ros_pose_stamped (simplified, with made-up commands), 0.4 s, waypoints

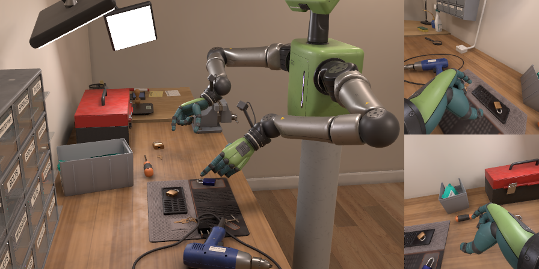R 520 -39 148, 28 64 -72, 91 -41 0, 47, tips 15 5 125, 15 89 126, 7 44 74, -10 40 66, -21 39 59. L 492 305 138, 62 -41 -67, -55 -83 0, 49, tips 15 -3 124, 15 -90 126, 6 -43 74, -10 -40 66, -21 -39 59. Camera 739 1571 706, -16 -93 -34, -98 17 0
right_pose: {position: {x: 0.5201, y: -0.0388, z: 0.1477}, orientation: {x: -0.777, y: -0.505, z: -0.315, w: 0.205}}
right_gripper: {position: 0.0467}
right_thumb: {thumb_x: 0.0151, thumb_y: 0.0046, thumb_z: 0.1245}
right_index: {index_x: 0.0149, index_y: 0.0887, index_z: 0.1256}
right_middle: {middle_x: 0.0065, middle_y: 0.0439, middle_z: 0.0741}
right_ring: {ring_x: -0.0098, ring_y: 0.0403, ring_z: 0.0659}
right_little: {little_x: -0.0210, little_y: 0.0391, little_z: 0.0593}
left_pose: {position: {x: 0.4920, y: 0.3047, z: 0.1383}, orientation: {x: 0.875, y: -0.263, z: 0.388, w: 0.119}}
left_gripper: {position: 0.0486}
left_thumb: {thumb_x: 0.0151, thumb_y: -0.0033, thumb_z: 0.1244}
left_index: {index_x: 0.0151, index_y: -0.0905, index_z: 0.1258}
left_middle: {middle_x: 0.0063, middle_y: -0.0433, middle_z: 0.0739}
left_ring: {ring_x: -0.0098, ring_y: -0.0404, ring_z: 0.0663}
left_little: {little_x: -0.0210, little_y: -0.0393, little_z: 0.0595}

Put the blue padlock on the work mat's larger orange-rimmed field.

finished: true
